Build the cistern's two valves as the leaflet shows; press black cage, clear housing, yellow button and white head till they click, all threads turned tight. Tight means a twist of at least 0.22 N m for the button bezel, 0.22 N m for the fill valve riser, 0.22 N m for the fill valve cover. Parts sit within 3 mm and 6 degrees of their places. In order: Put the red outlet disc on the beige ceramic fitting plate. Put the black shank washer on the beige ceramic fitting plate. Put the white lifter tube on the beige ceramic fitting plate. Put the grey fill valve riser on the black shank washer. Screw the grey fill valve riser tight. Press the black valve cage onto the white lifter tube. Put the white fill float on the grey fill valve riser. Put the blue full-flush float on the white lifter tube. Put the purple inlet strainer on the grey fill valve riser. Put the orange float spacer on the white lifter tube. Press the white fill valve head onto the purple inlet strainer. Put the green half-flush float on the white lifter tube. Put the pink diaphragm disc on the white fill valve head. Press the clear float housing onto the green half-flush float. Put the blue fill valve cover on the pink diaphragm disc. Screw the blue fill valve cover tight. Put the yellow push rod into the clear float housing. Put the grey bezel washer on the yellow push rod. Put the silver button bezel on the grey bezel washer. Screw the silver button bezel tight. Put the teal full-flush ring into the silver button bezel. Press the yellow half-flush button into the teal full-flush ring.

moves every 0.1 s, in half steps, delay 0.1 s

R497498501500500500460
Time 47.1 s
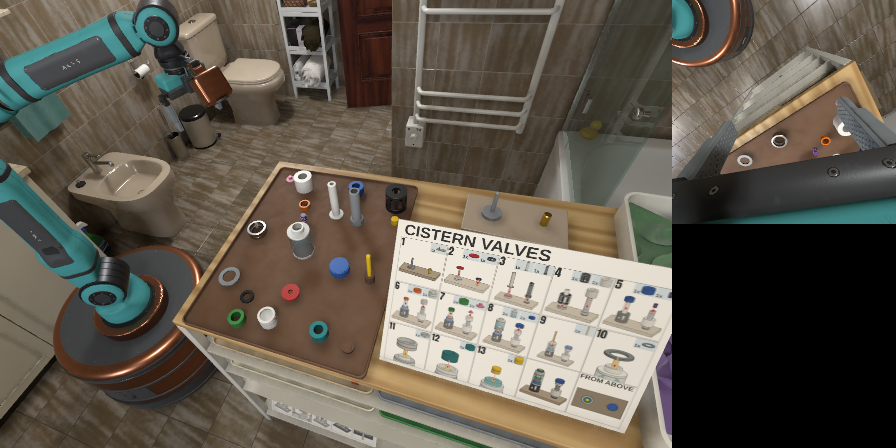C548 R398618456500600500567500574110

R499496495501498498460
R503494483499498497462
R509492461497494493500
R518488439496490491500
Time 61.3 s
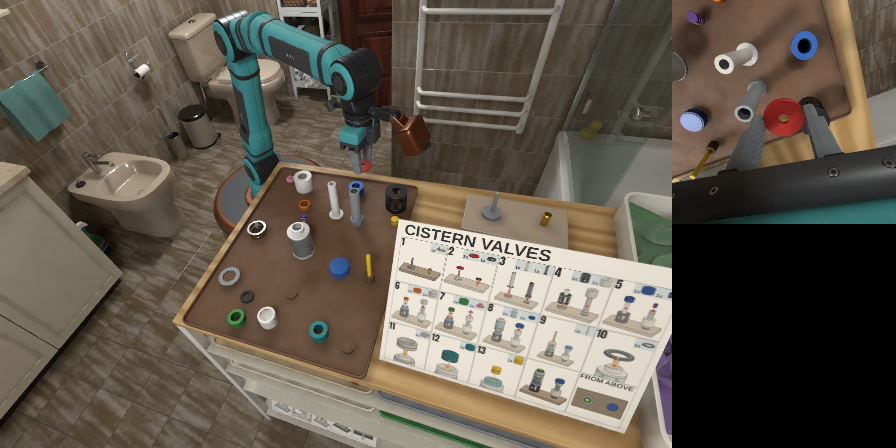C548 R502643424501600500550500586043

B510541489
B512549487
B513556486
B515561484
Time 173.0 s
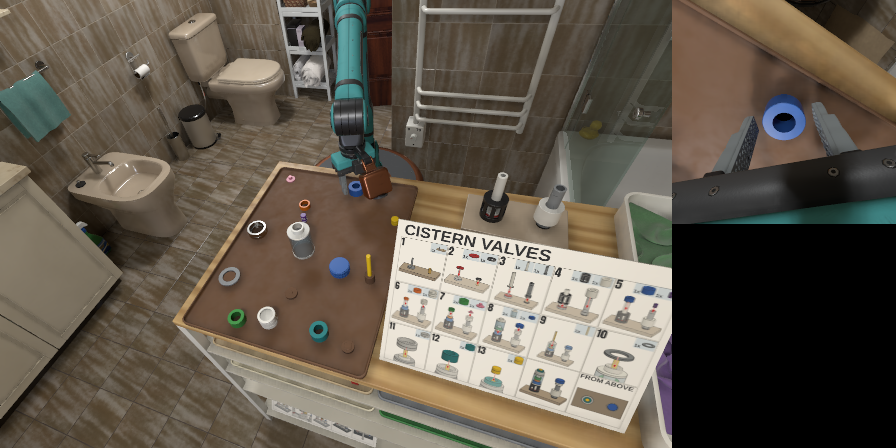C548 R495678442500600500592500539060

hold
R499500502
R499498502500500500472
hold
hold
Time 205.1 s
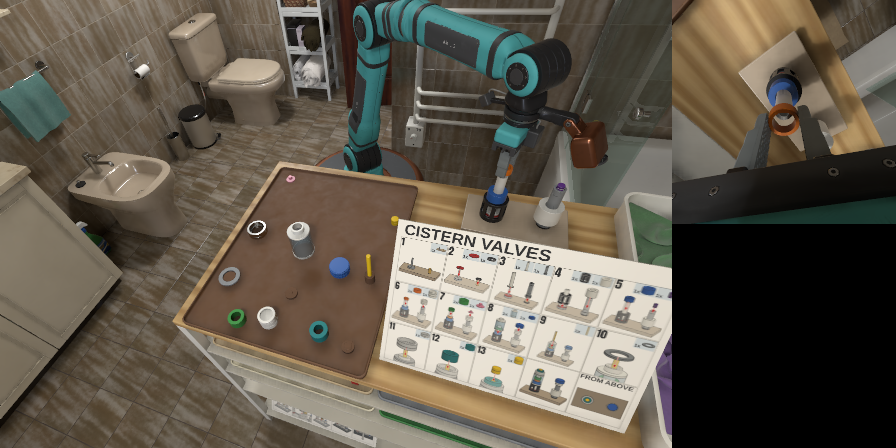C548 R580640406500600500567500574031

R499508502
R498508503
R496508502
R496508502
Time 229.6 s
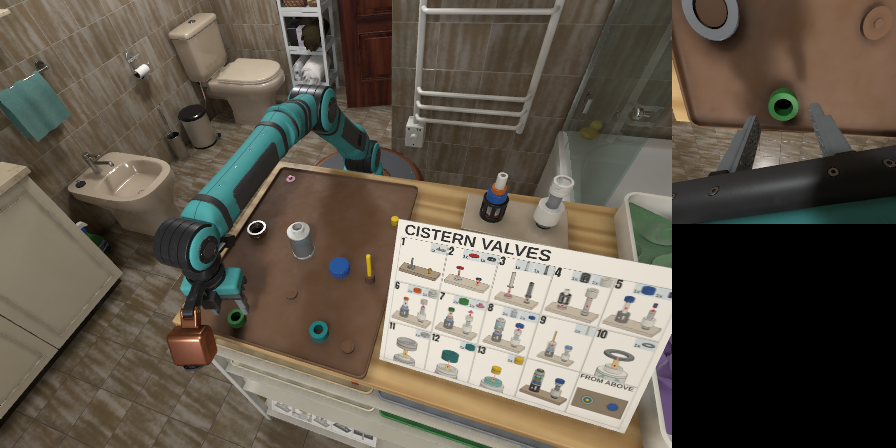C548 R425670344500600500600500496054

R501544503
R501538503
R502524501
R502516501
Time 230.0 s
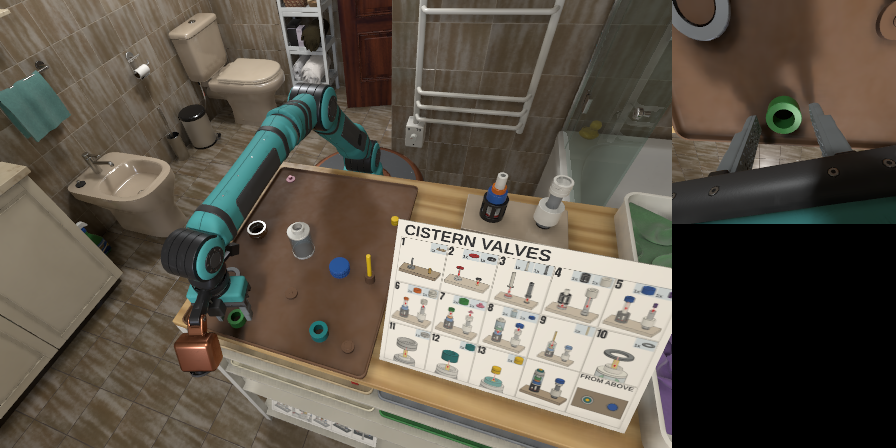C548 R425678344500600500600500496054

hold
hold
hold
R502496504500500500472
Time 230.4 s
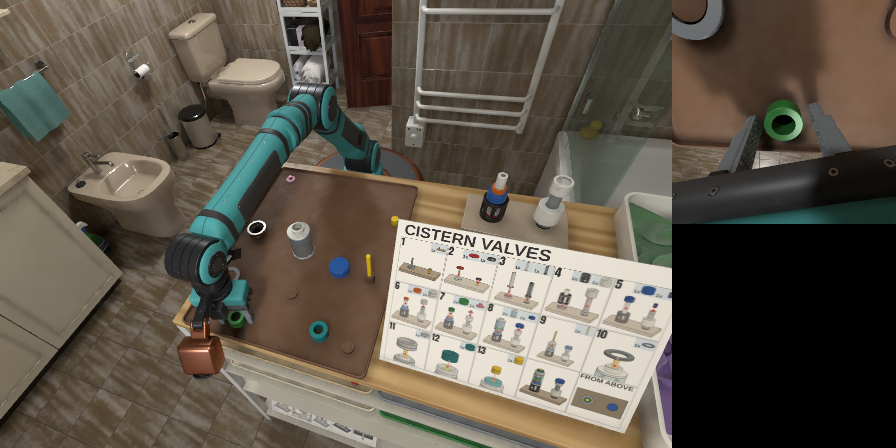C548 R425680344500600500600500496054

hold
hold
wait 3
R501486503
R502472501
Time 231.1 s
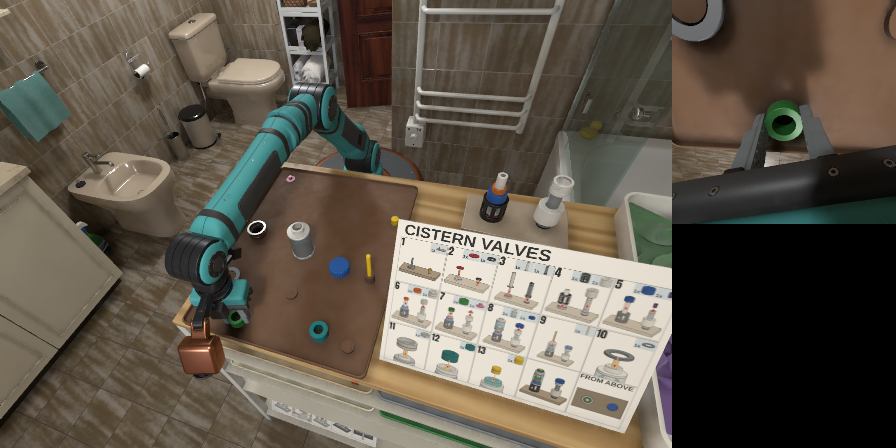C548 R425679344500600500600500496035

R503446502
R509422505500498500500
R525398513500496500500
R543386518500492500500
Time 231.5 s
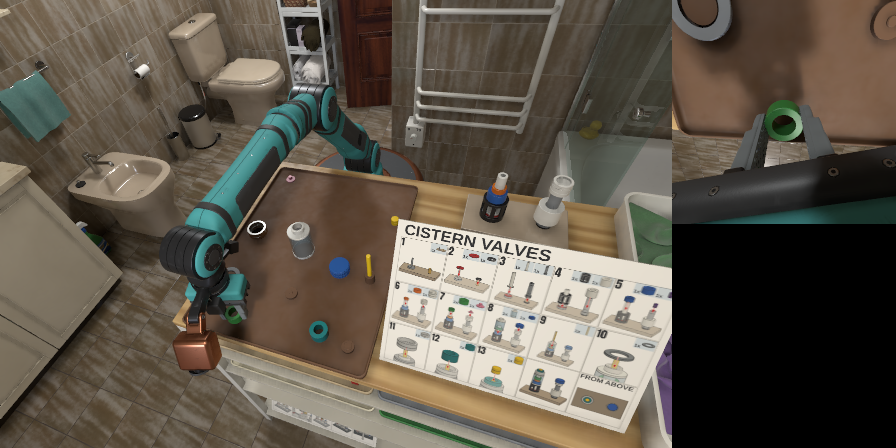C548 R425673344500600500600500497035

R566386526499490502500
R581394532500488500500
R596406539500486500500
R603416543500484500500
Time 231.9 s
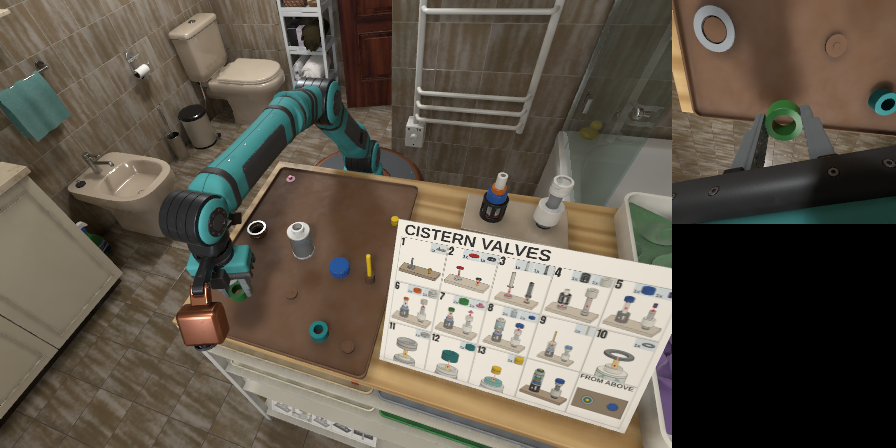C548 R434654348500600500600500502035

R612426543500482500500
R615434546500482500500
R618444548501482498500
R620448549499482497500
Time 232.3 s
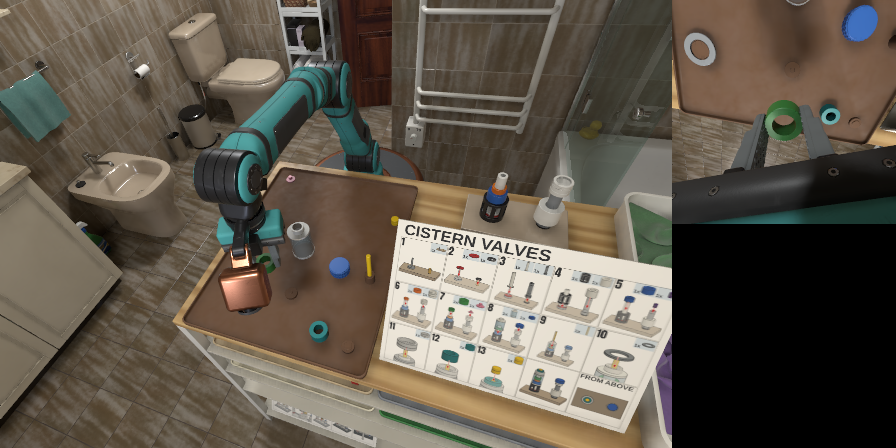C548 R454640356499600500599501513035

R622454550498480499500
R625460549498480499500
R626464550500480500500
R626468550501480498500
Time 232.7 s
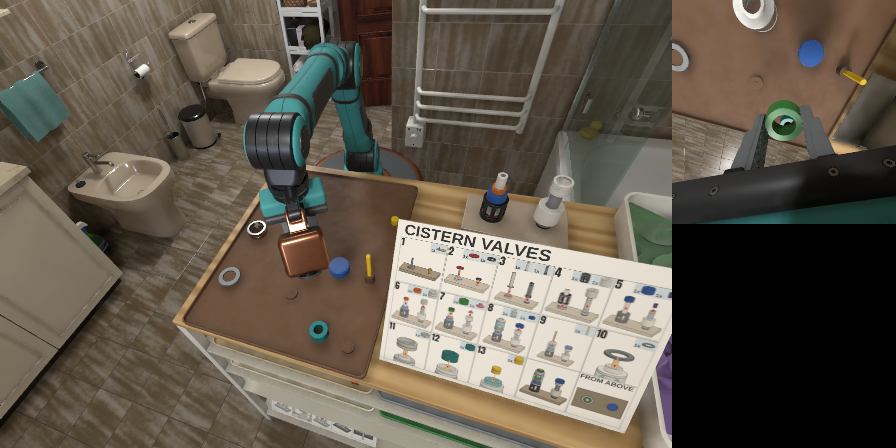C548 R475633364500600500597500525035

R626472550501480498500
R628476551501480498500
R628478551500480500500
R628482551500480500500
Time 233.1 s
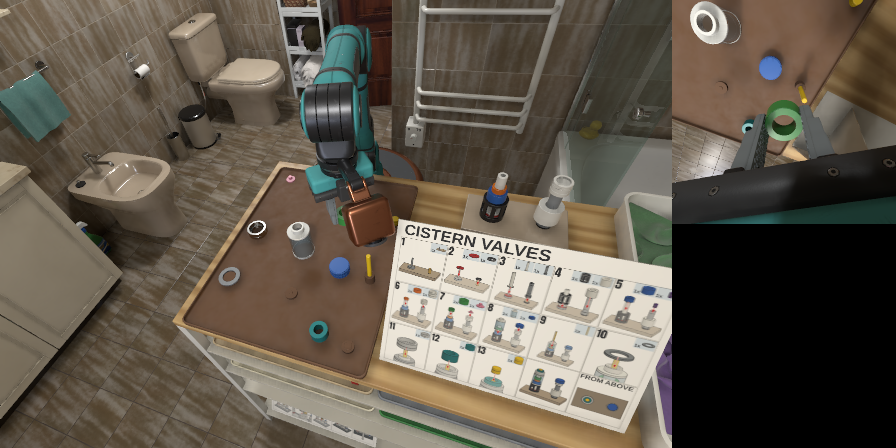C548 R496629372500600500593500536035

R628486551498480499500
R628490551499480497500
R628492551501480498500
R628496551501480498500
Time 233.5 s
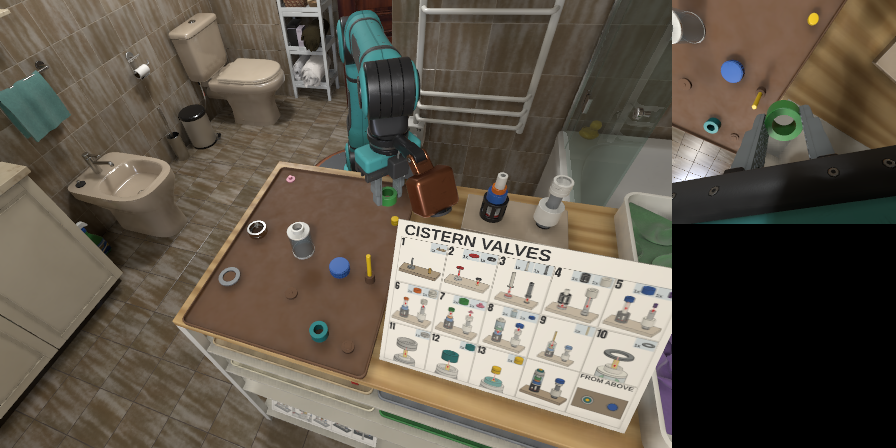C548 R518627381500600500588500547035

R627500553500480500500
R627504553500480500500
R627508553501480498500
R626512550501480498500
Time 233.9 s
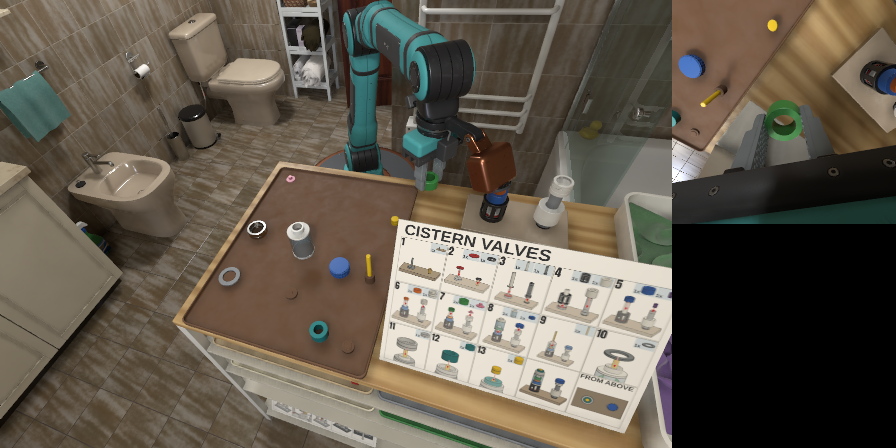C548 R539627390499600500582501557035

R625518549499480497500
R625524549499480497500
R620528549499482497500
R614534547501482498500
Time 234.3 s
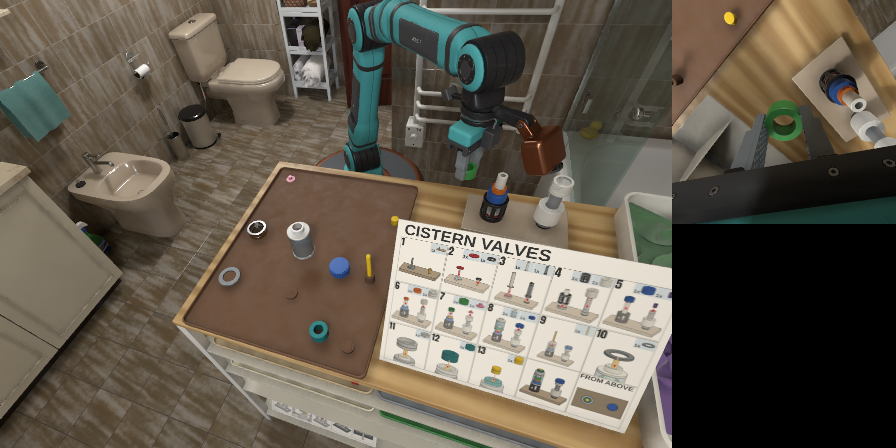C548 R561631398500600500574500567035

R597534540500484500500
R578534533500488500500
R554526523501492498500
R535518516501494498500
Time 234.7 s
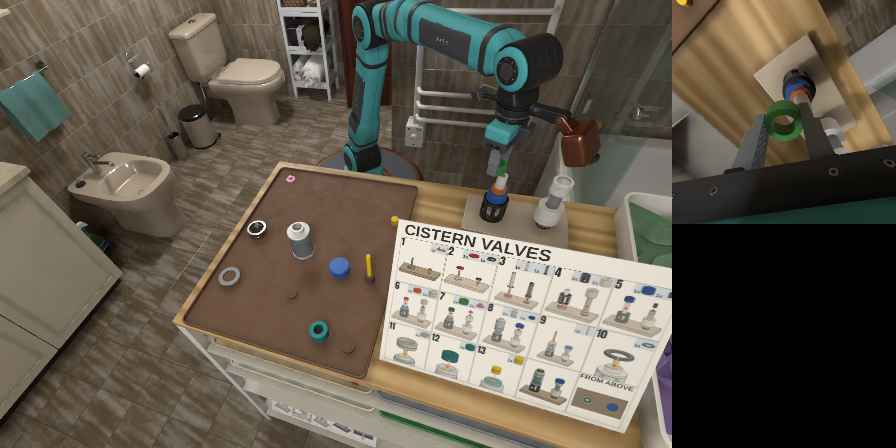C548 R576637404499600500568501573035

R515510509
hold
hold
hold
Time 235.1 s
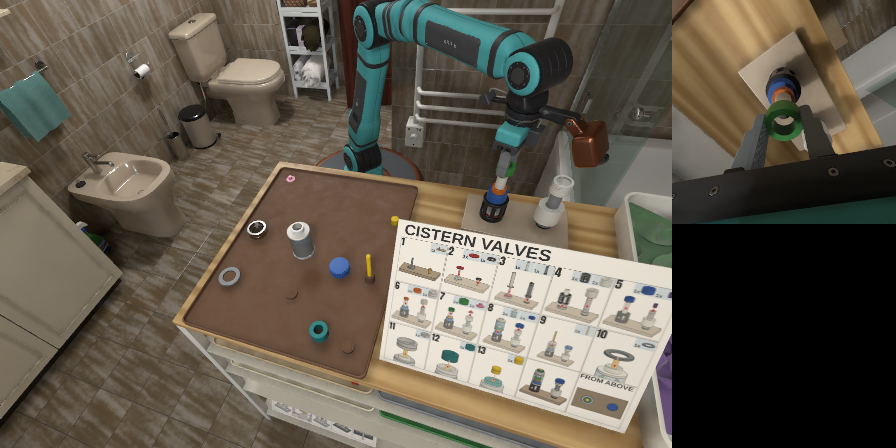C548 R581639406500600500566500575035

R499496502
hold
R497496501
R495498501
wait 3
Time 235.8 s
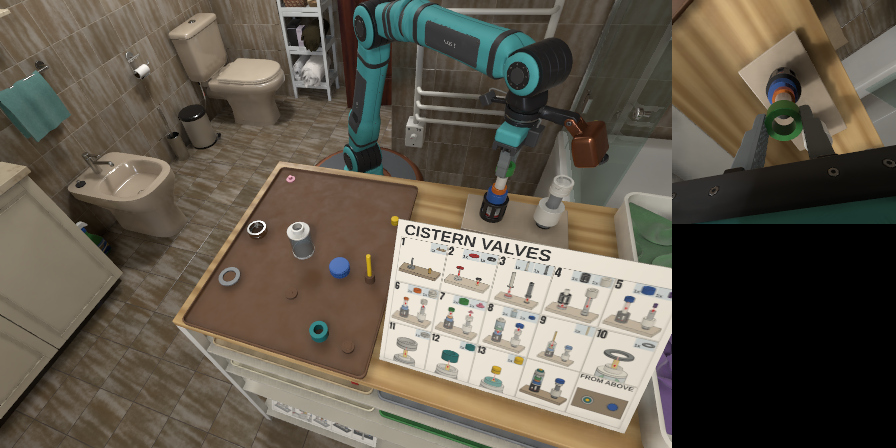C548 R580639406500600500567500575035

hold
R497498501
R499504502
R499508502
R499510502
R497510501
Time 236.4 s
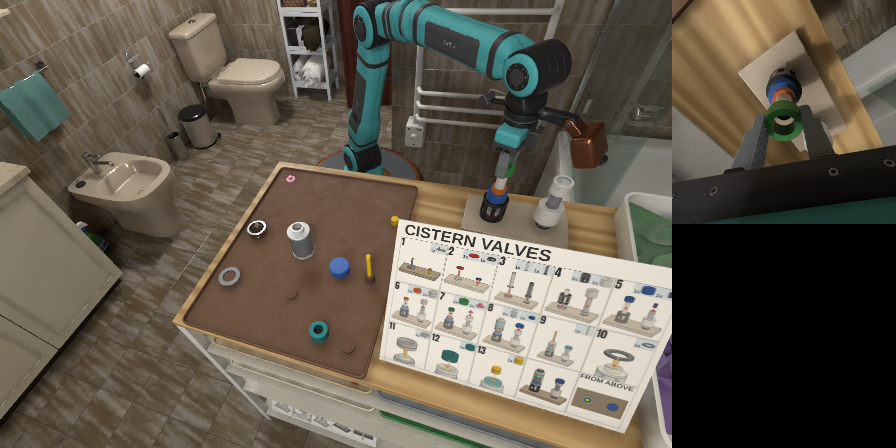C548 R580641406500600500567500575035

R497510501
R499510502
R498510503
R498510503
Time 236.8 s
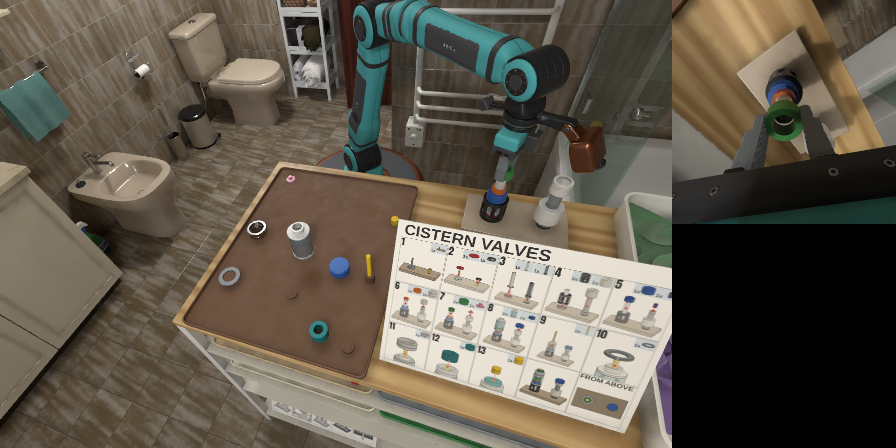C548 R581643406500600500567500575035

R496510502
R497510501
R497510501
R499510502
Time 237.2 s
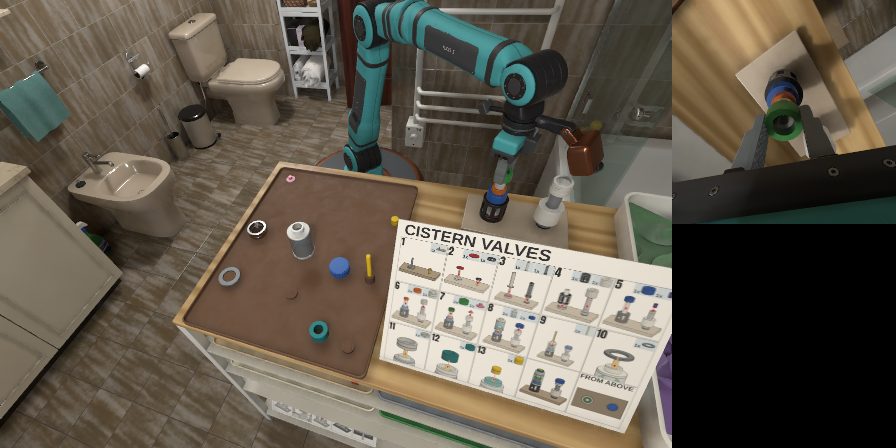C548 R580645406500600500567500575035

R499510502
R499510502
R499510502
R497512501
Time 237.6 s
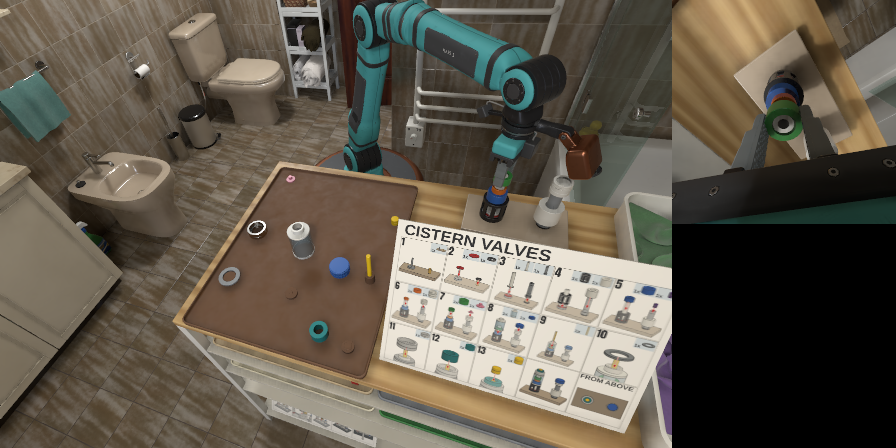C548 R581647406500600500567500575035

R496510502
R496510502
R498510503
R499508502
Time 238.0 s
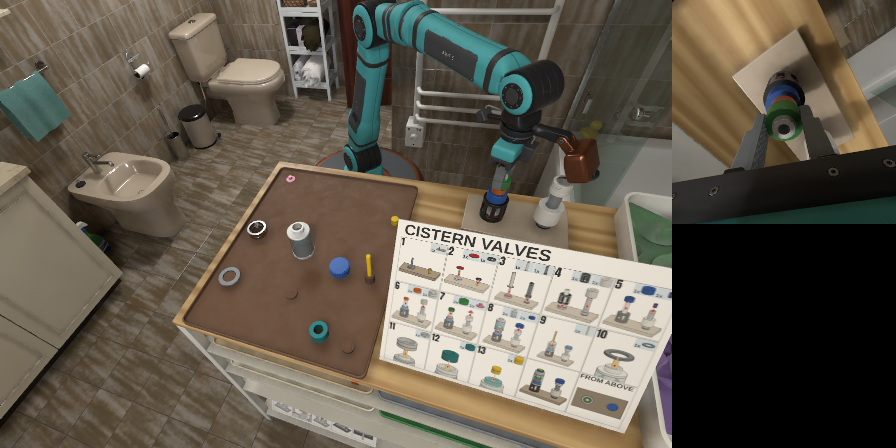C548 R580649406500600500567500575035

hold
hold
hold
R497498501498500499513
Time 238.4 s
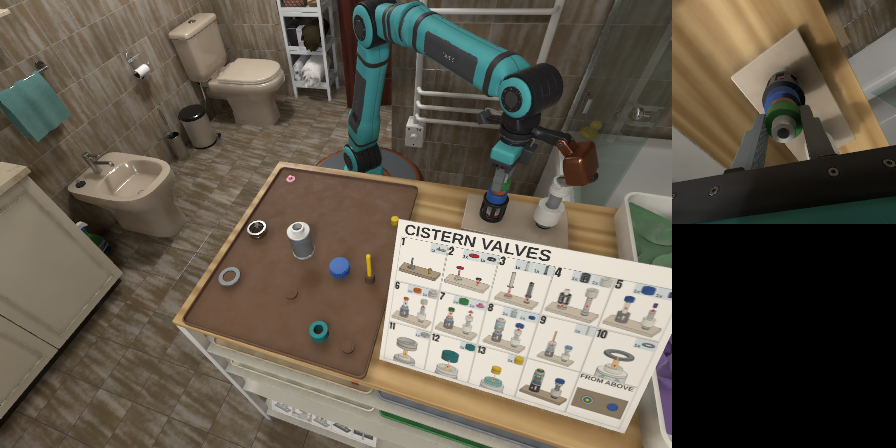C548 R581651406500600500567500575035

hold
hold
hold
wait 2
R498486503
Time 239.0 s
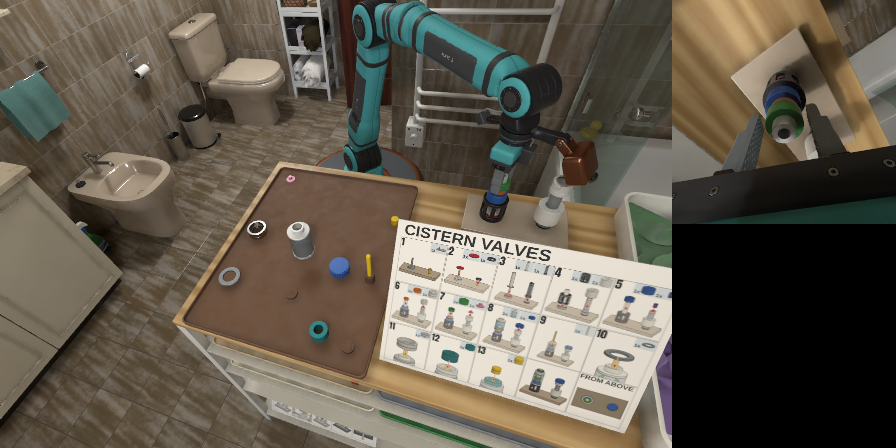C548 R580651406500600500567500575048

R498472503
R490450505
R477434512
R450432521
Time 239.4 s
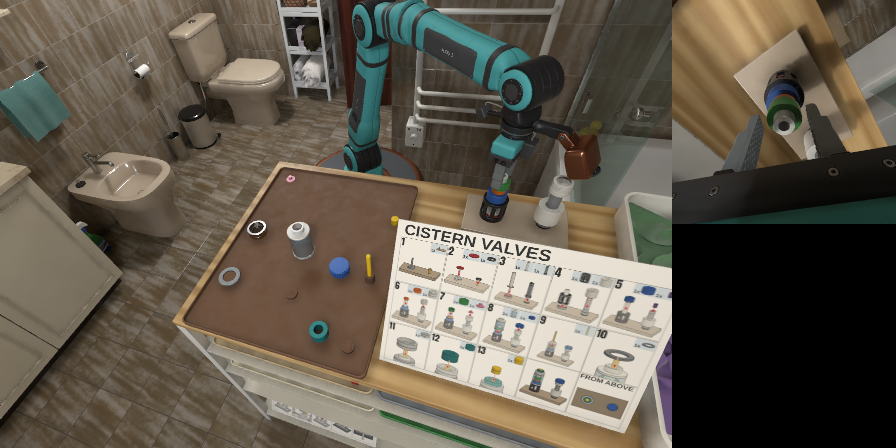C548 R579644407500600500567500575048

R424438534
R399458544
R380476552500500500480
R374494555
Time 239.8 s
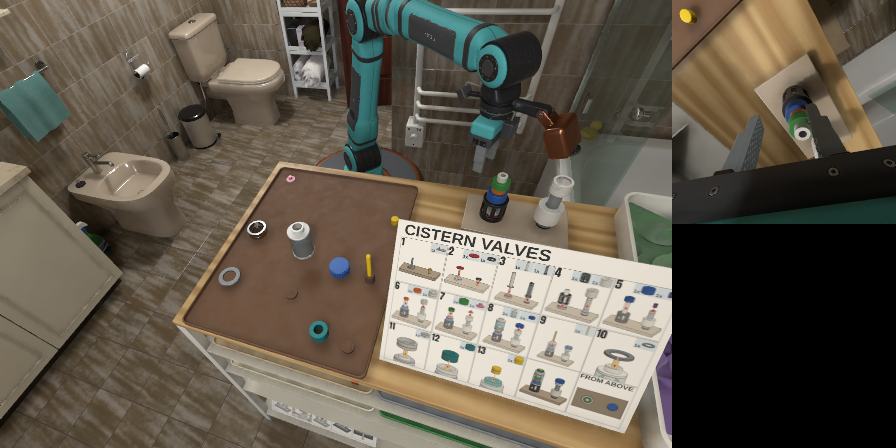C548 R564636413500600500566500575047

R371504556
R371514556
R371520556
R371524556
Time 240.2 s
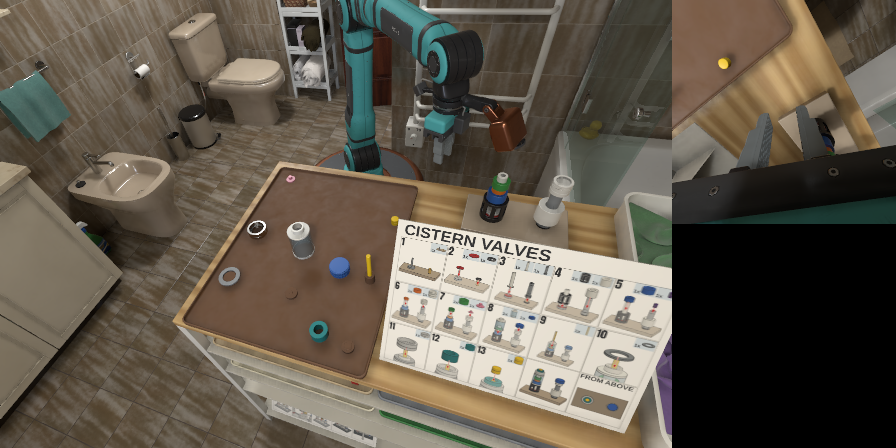C548 R545638420501600500566500575028

R374526555
R374530555
R374532555
R374534555
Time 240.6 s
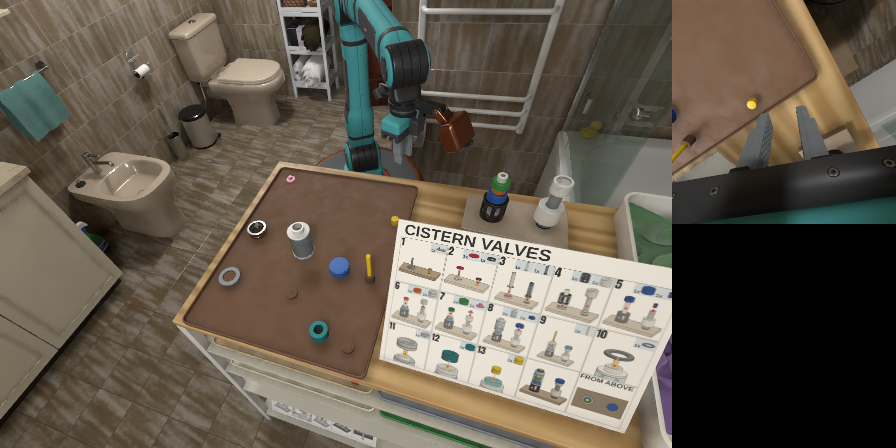C548 R524643429501600500566500575028

R375536553
R377538554
R377540554
R377540554
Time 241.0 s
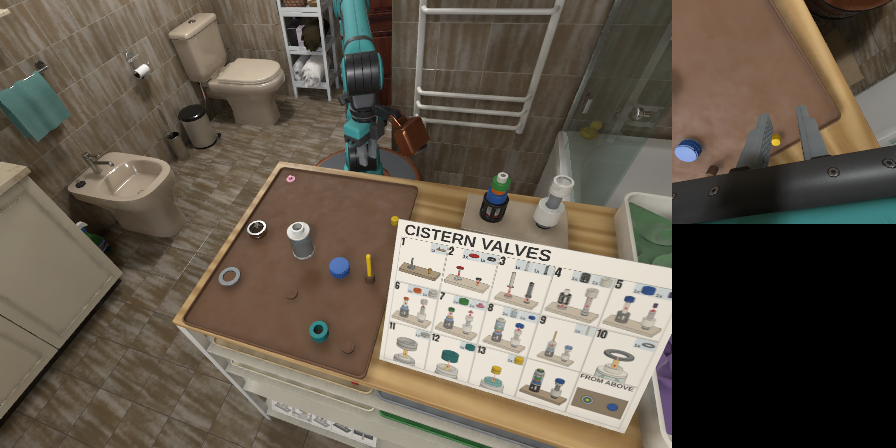C548 R500650439501600500566500575028

R377540554
R376542552
R378542553
R378544553
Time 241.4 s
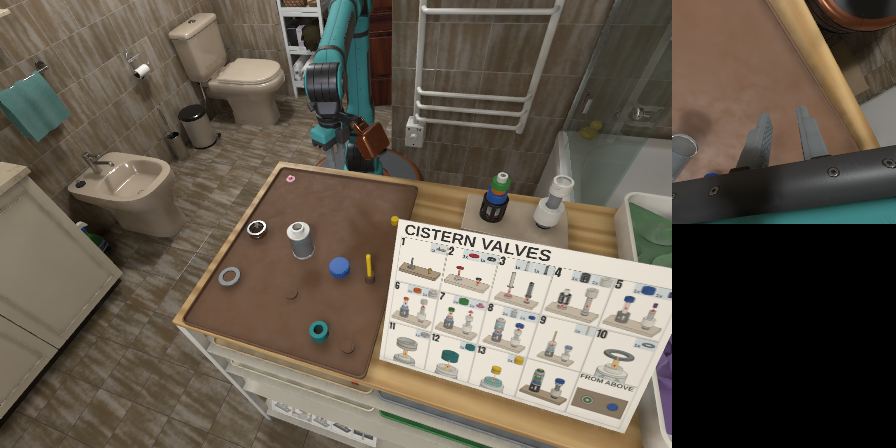C548 R479658448501600500566499575028

R378544553
R378542553
R381540550
R396536545
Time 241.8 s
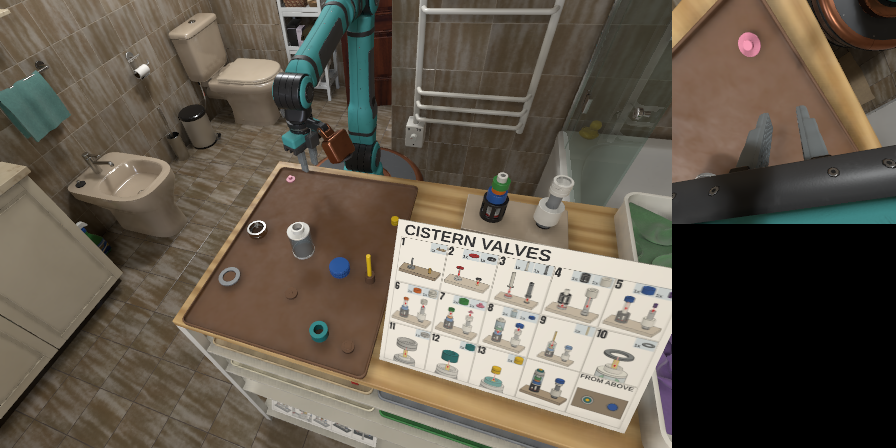C548 R461664455501600499566500575028

R414530539
R437520528
R458512519
R478504510
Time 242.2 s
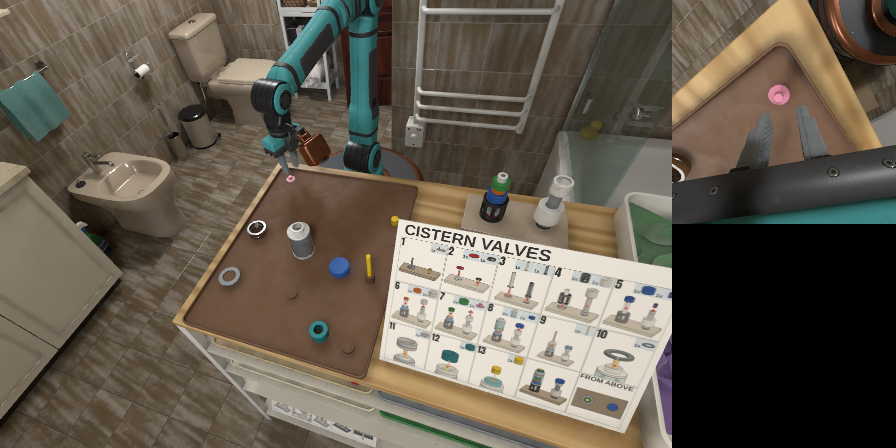C548 R446670461501600499567500575028

hold
hold
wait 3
R502498501
hold
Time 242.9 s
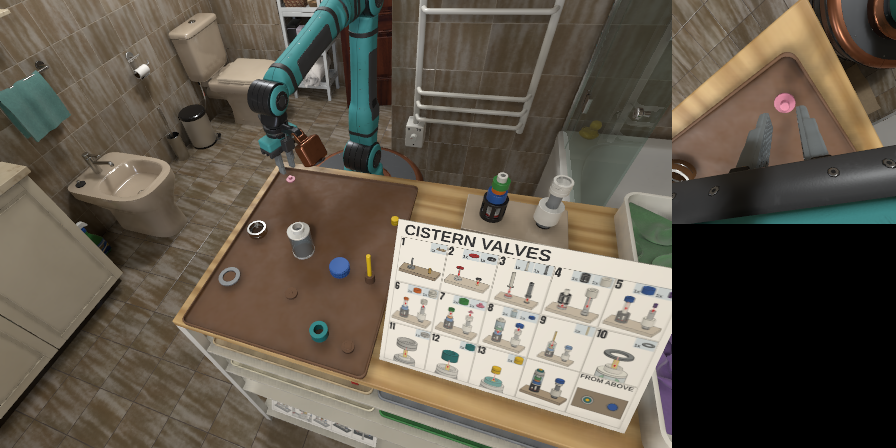C548 R445670461500600500567500575028

R502500501
hold
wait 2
R502508501
R502520504
